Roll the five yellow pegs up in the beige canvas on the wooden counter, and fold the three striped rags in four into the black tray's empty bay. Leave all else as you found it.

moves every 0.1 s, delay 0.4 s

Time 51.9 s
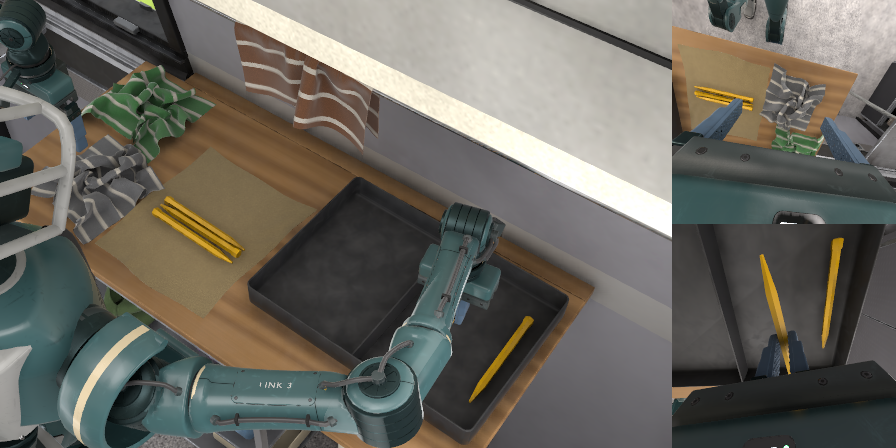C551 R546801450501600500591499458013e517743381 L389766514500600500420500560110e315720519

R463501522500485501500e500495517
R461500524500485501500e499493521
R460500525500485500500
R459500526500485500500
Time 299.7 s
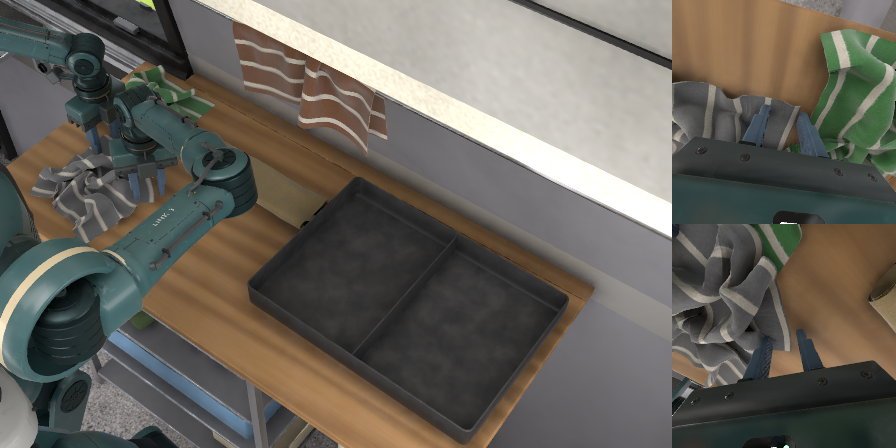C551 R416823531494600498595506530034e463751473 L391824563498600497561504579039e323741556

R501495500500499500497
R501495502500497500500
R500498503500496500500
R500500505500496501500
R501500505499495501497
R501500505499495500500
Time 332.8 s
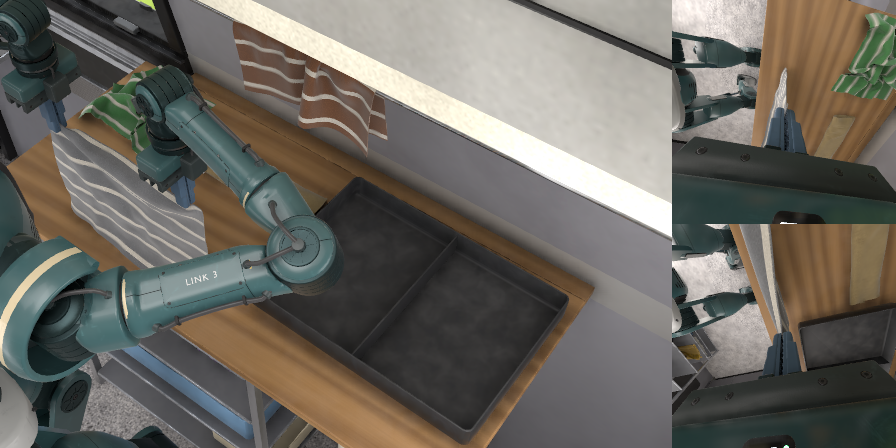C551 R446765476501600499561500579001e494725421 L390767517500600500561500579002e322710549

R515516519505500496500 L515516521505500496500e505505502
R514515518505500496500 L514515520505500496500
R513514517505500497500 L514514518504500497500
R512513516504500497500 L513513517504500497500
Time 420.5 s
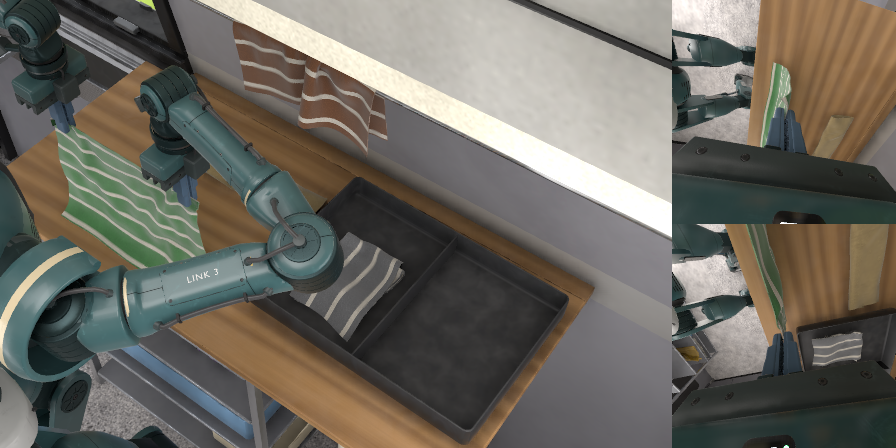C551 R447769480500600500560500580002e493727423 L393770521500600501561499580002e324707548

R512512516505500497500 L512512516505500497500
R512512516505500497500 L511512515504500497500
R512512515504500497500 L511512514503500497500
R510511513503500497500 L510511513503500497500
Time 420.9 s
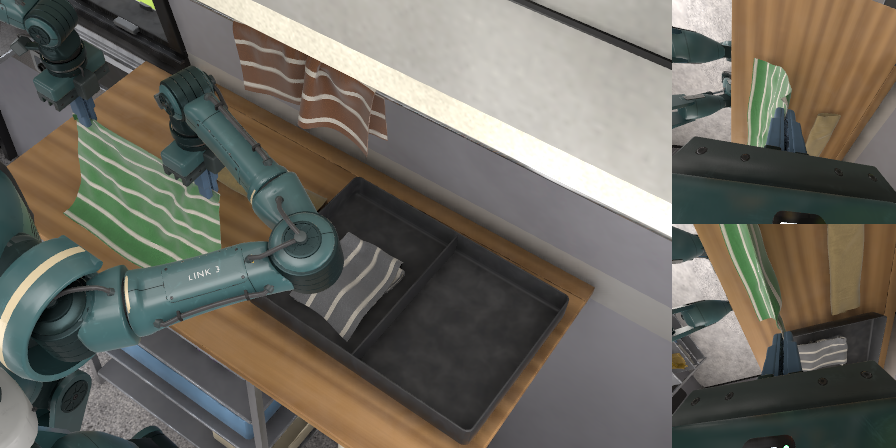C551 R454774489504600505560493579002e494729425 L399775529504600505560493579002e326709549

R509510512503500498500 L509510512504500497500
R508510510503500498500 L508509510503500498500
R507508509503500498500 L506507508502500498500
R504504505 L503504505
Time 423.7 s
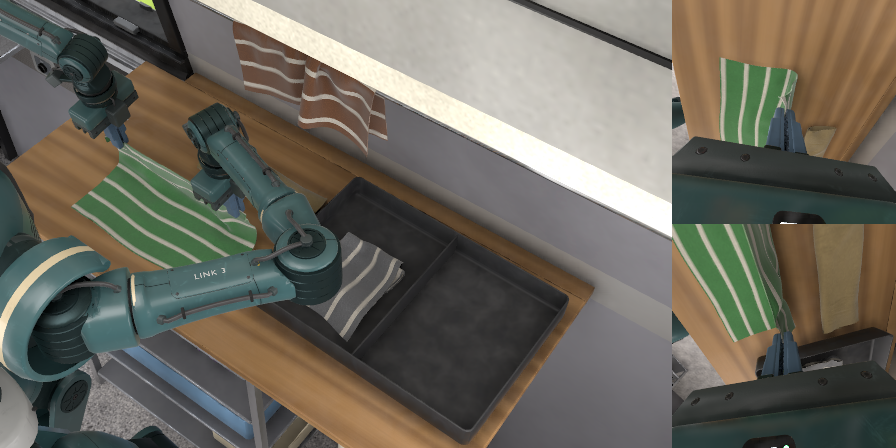C551 R460799499507599509560489579002e494741428 L405800538507599509560488579002e334720553

R490517487496500502500 L490517488497500502500
R491516488497500503500e500506498 L491516488497500502500
R492515489497500503500e500505498 L491515489497500502500
R492514489497500502500e500505499 L492515489497500502500
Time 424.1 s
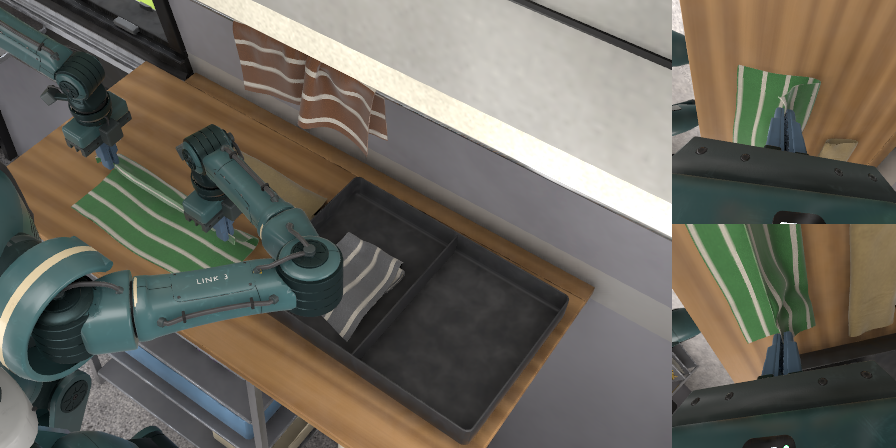C551 R456806492502600504561495579002e494745427 L401807533502600503561496579002e334724554

R492514490498500501500 L493514491498500502500
R493512491499500501500 L494512492498500502500
R495511492499500502500 L495510493
R496509494498500501500 L495509494499500501500
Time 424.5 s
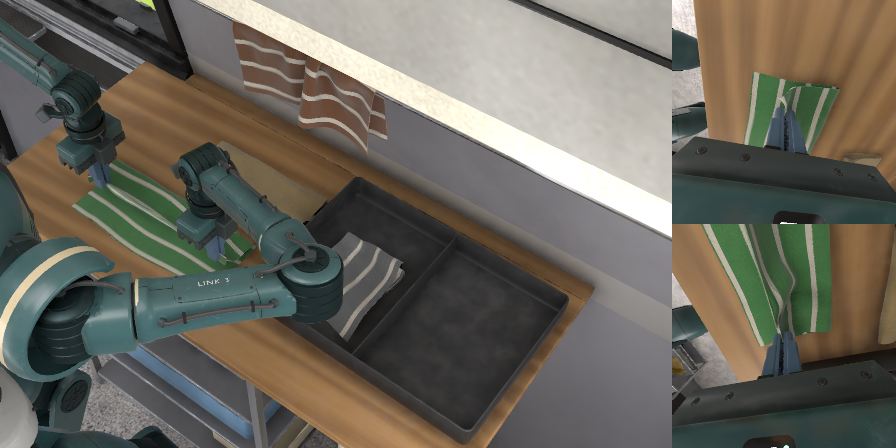C551 R452813487499600500561501580002e494748426 L397814528500600500561500580002e334727555

R497505497 L497506496
hold
hold
hold
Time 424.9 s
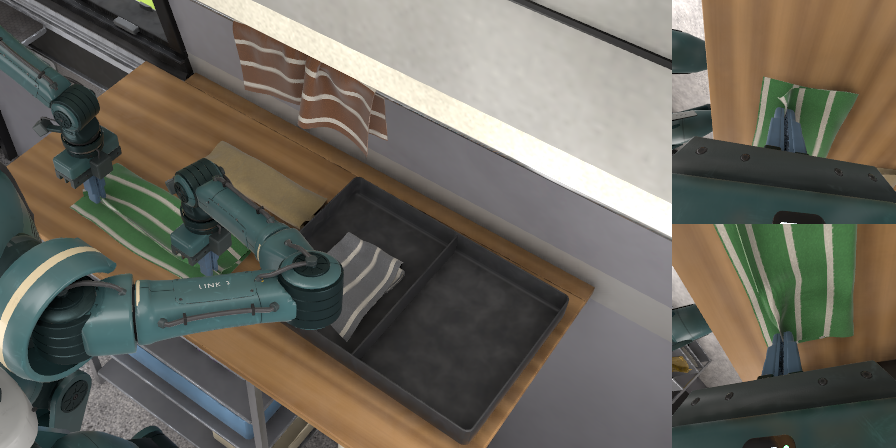C551 R449819483497600497561505579002e494750425 L394820524497600496560505580002e335730555

R500500500500500500518 L500500501500500500517
hold
hold
hold
R500500499 L500500499500500500503
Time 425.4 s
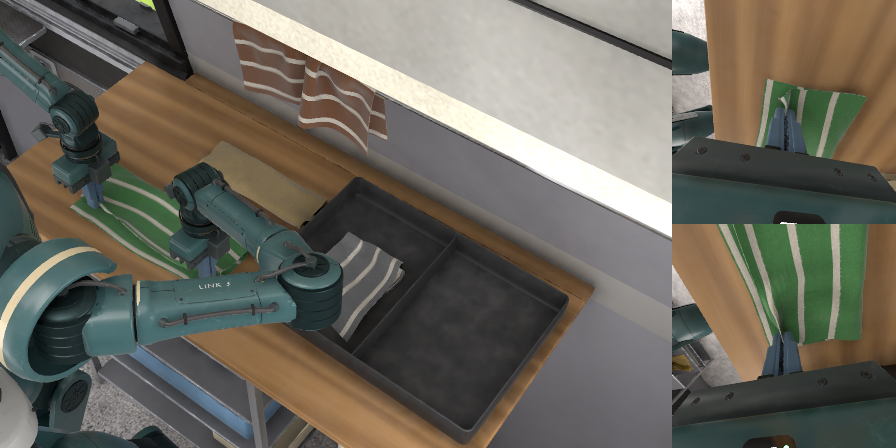C551 R448820482497600495561506579002e494751426 L393821523496600496561505579002e336731555

R498501497 L497500496
R495502493500500500503 L494501492
R493501490 L492501490
R492501490500500500504 L492501489
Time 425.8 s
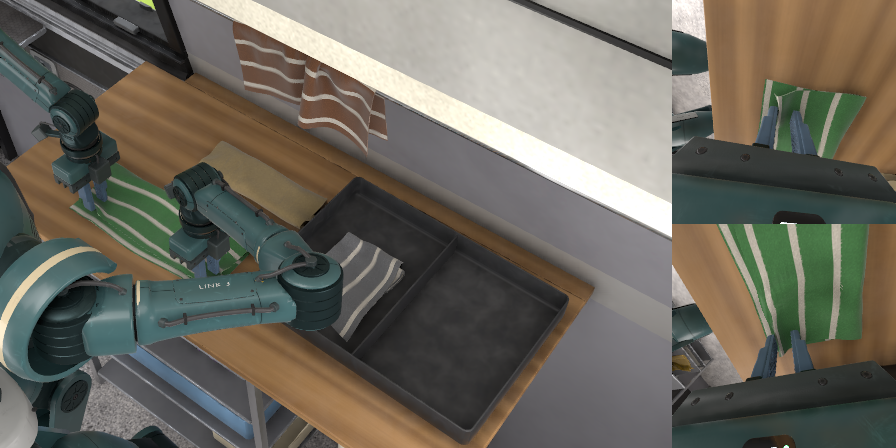C551 R448820482497600495561506579020e494751426 L393821523496600496561505579019e336731555

R491501489 L491501488
R491500489500500501505 L490501487499500500503
R491499488 L490500486e499498500
R491498488500500500504 L490498486500500500503e502495499
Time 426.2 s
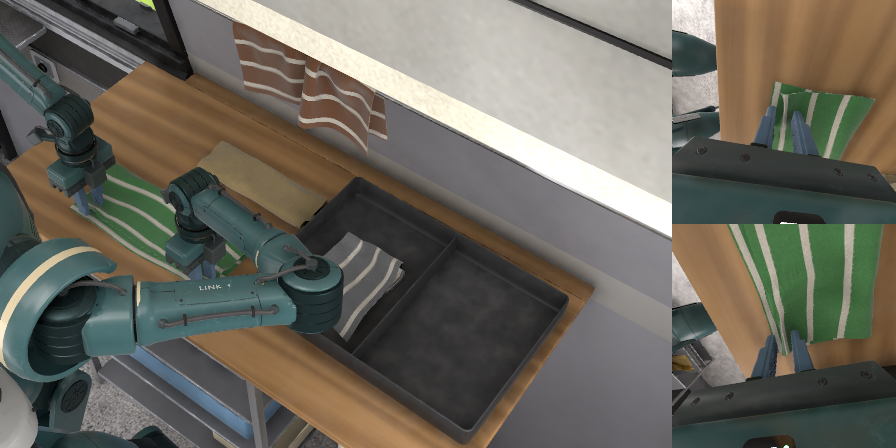C551 R446821479497600495561506579020e494752425 L391822520496600496561505579022e335731555

R494497492 L492497490e499497500
R497496497500500500503 L496496496
R497492501 L499493500500500500500
R497489502501500499503 L500490501501500500504
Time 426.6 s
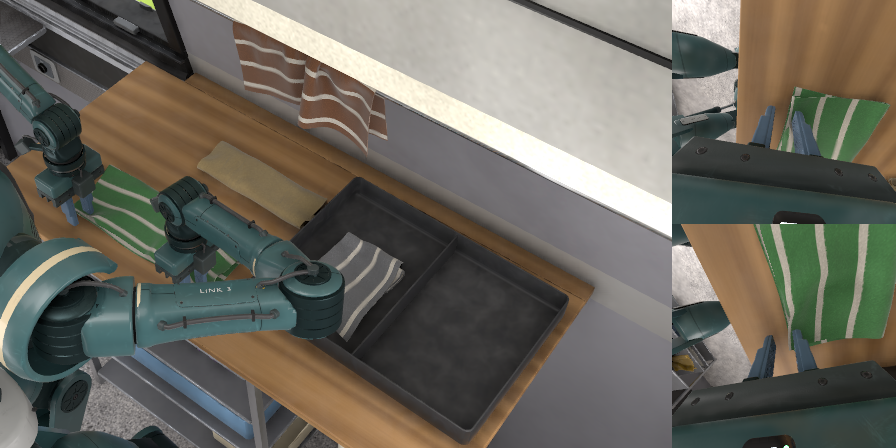C551 R442821475496600496561506579025e495752423 L387822515497600495561506579025e334731555

R496486504 L499488502
R495484505 L500485503
R495484505 L500484503500500499500
R495484505 L500485503
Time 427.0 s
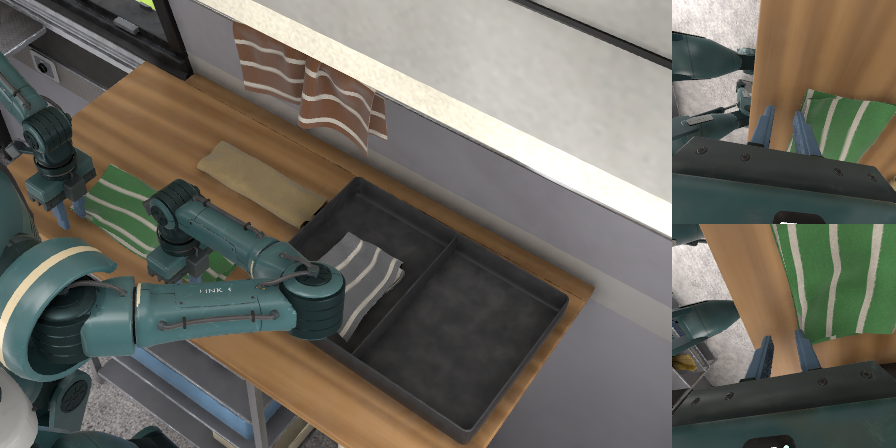C551 R440819473496600496561506579031e495752423 L385820512497600496561505579027e334730555

R497489504 L500490502
R499496501500500500503
hold
hold
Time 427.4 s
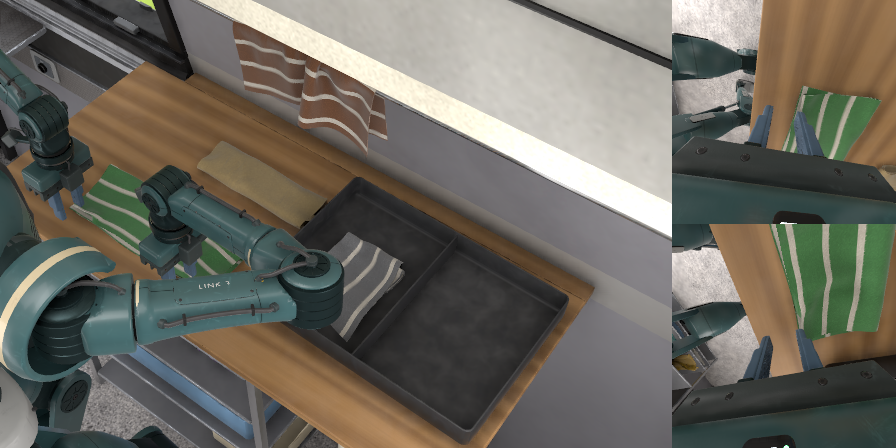C551 R438812474497600497561504579034e494749425 L384814513497600497561504579031e331726555

hold
hold
R497499502500504500500 L501499503500503500500
R495497504500507500500 L502498506501507500500
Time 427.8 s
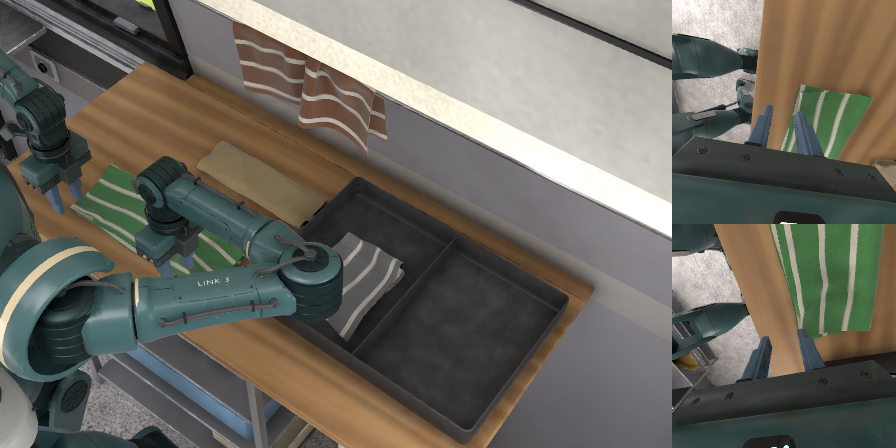C551 R437809475497600497561504579037e494748427 L384811514498600497561504579031e329725554

R493497506500509500500 L503497508501509500500
R493497506500510500500e497495511 L503497508500509500500
R492497506500511499500e497496511 L503497508500510500500e496496500
R491497507501512499500e496499512 L503497509500510499500e497496499
R491497508501512500500 L503497509500511499500
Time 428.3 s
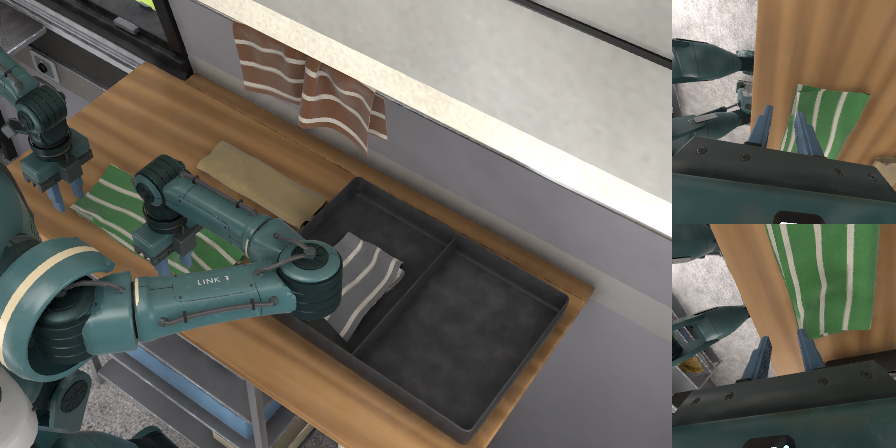C551 R437809476497600497564504577037e494748428 L385811515498600497563504577031e329725554

R490497508500512500500 L503498509500511500500
R489497508500513500500 L503498510501512500500
R489498509500514500500 L503498510501512500500
R489498510500514500500 L504498510500513499500
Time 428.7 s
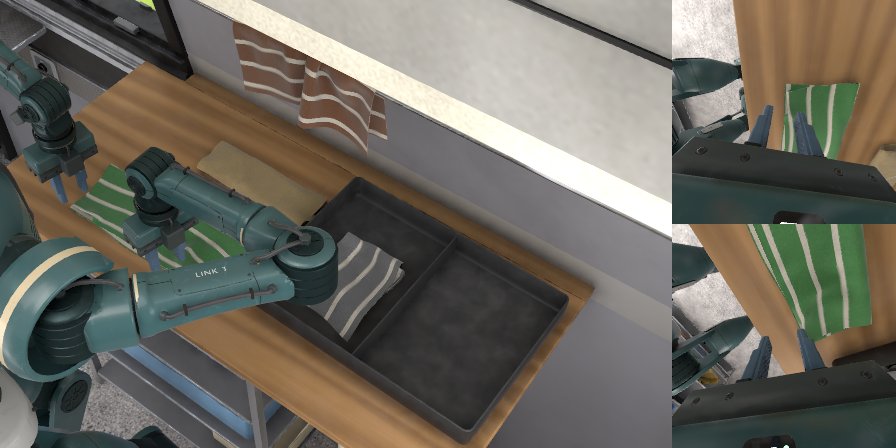C551 R433807478498600498575503566037e492746433 L386809518498600498574503567031e328724554

R488498510500514499500 L504498510500513499500
R487498510500514499500 L504498510500513500500
R487499511500515500500 L504498511501513500500
R486499512501515500500 L505499510501514499500
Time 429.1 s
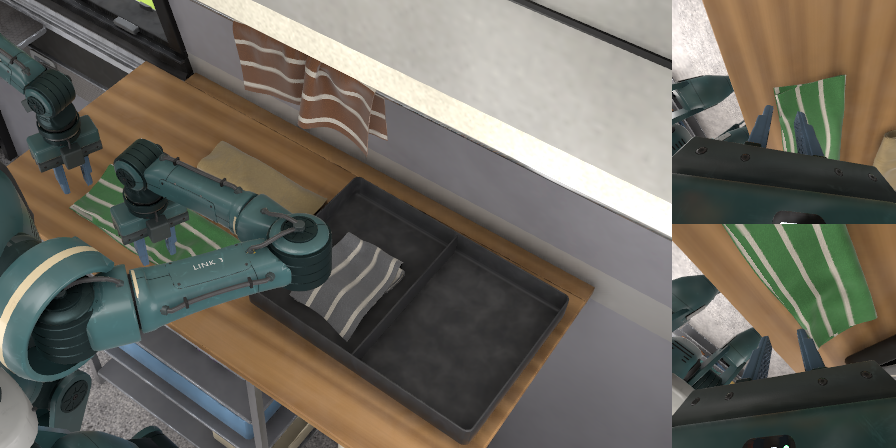C551 R428806483498600499588503548037e490747439 L387808523498600499586503551031e327724554

R486499512501515499500 L505499510500514499500e501498499
R485499512500515499500 L505499511500514500500
R485499512500516500500 L505499511501514500500
R485500512500515500500 L505500510500514499500
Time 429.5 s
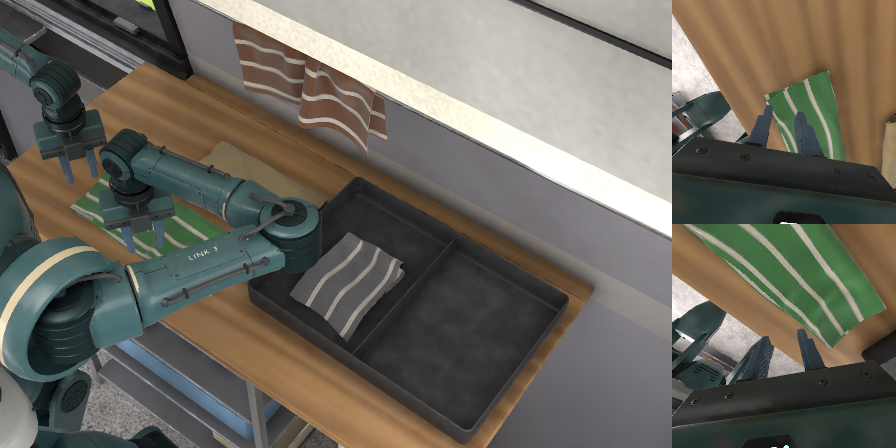C551 R423805487498600499596502527037e487747447 L389808527498600499594502533031e326724554

R485500513501515499500e487499517 L505500510499515499500
R485501513501514499500e486497517 L505501511499515499500
R485501513500513499500 L506501511499515499500
R485502513500513499500 L506501511499515499500
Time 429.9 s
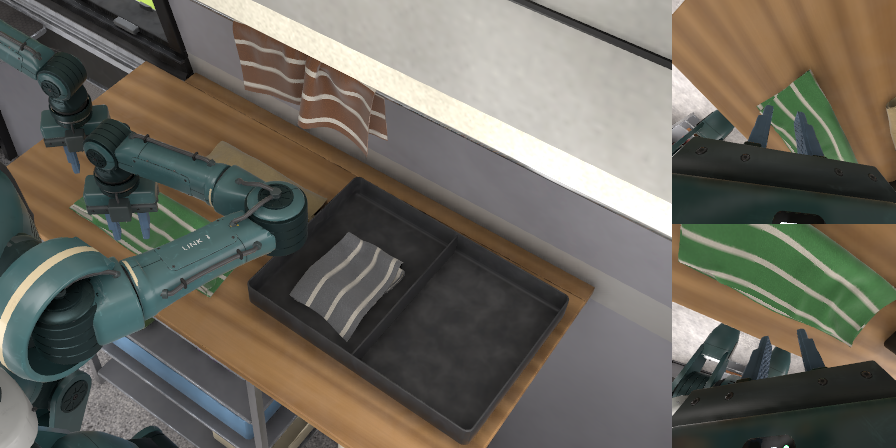C551 R416805493499600500600501504037e482748455 L391807532499600500599501512031e326724554

R485502513500513499500 L506502512499515499500
R485503514500513499500 L506502512499515499500
R485504514500513499503 L506502511499514499500
R485504514501512499500 L505503509499514500500
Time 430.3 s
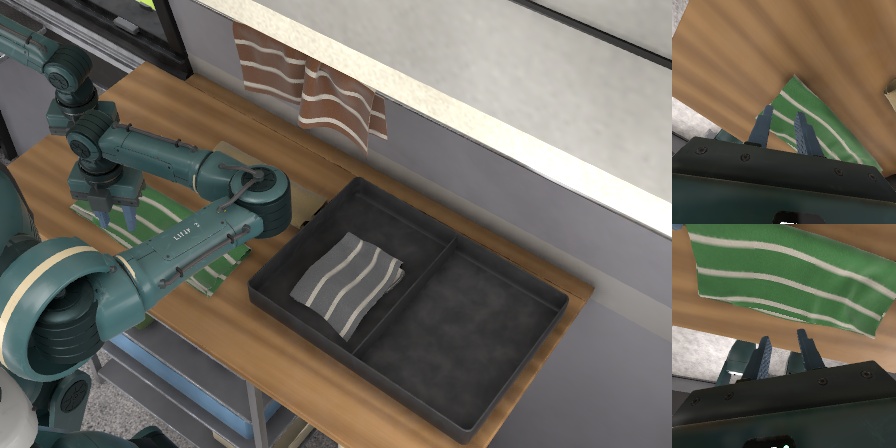C551 R410805498501600500598499482037e475747462 L394807537500600498599500489031e326726555

R485504514501512499500 L504503508499514500500
R484505515500511499500 L504504507499513499500e504501500
R484505515500511499500 L503504505499513499500
R484505515500511499500 L502504503499512499500
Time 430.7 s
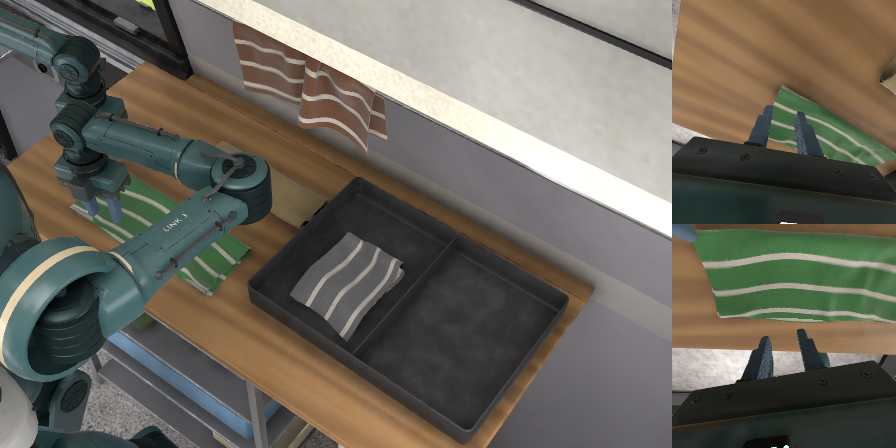C551 R403807504503600500593497463037e468749469 L397808542501600496594498467031e326728555

R484506515500509499500 L501504502499511500500
R484508515501506499500 L501507502499507500500
R484510516 L501510500
R483513517 L500513499
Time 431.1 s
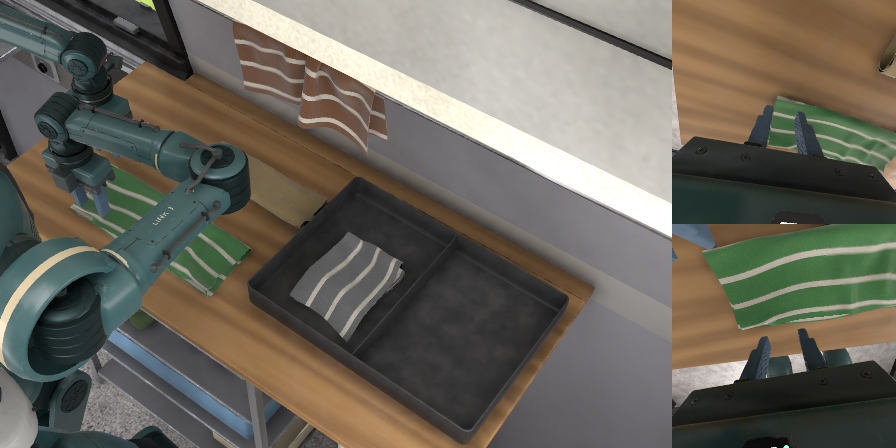C551 R396809511505600499585496447040e460750475 L398810545501600494586496449031e328729555

R484513516 L500513500
R491508510 L500508501
R497503503
hold
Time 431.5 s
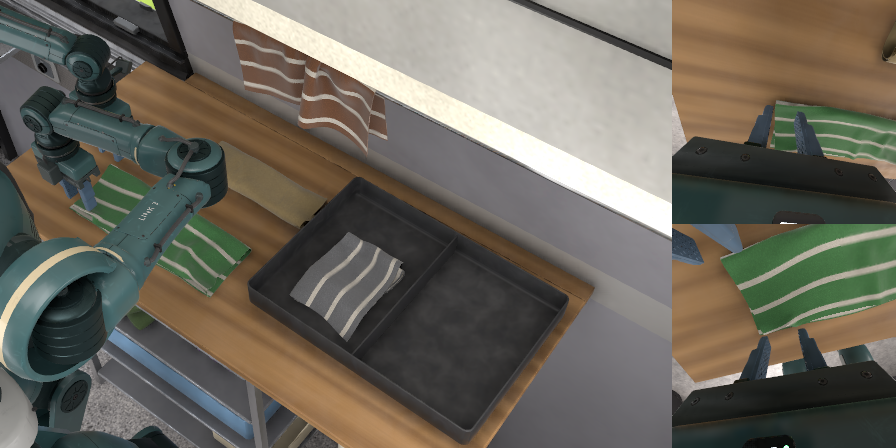C551 R389812518506600499579495439040e450752480 L399813545500600493580495440031e329731556

R500500500500500500500
hold
hold
R502502500e501498500 L499502499
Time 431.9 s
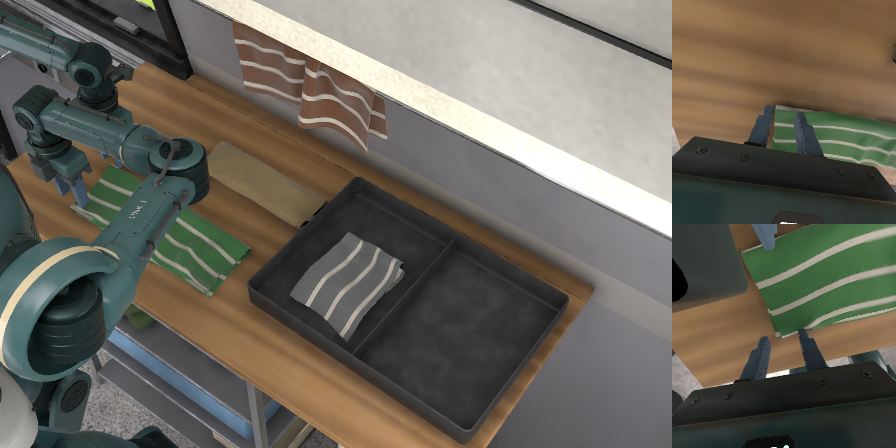C551 R385816522506600499579495439040e445755482 L399817545500600493580495440031e329733556

R503504501e501498500 L498505499
R503506502 L498507499
R503507502 L499507499
R502508501 L500508499
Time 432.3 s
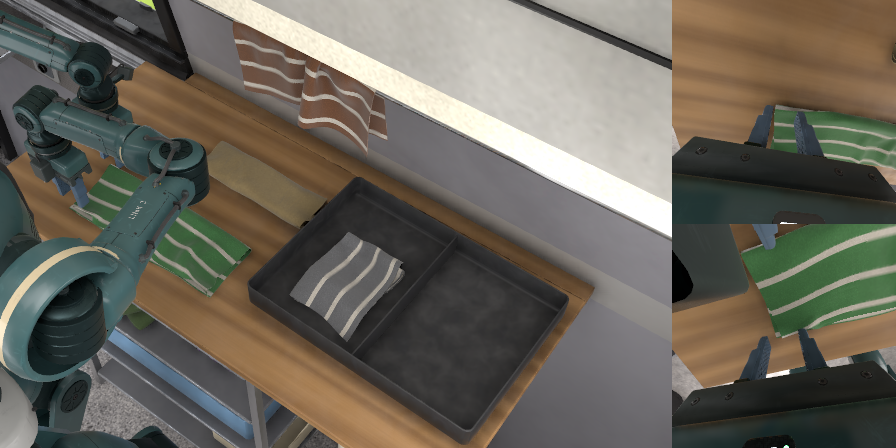C551 R385816522506600499579495439040e444755482 L399817545500600493580495440031e329733556

R501508501 L500508500
R500507500 L500507500
R499505500499500499500 L500505500
L500503500
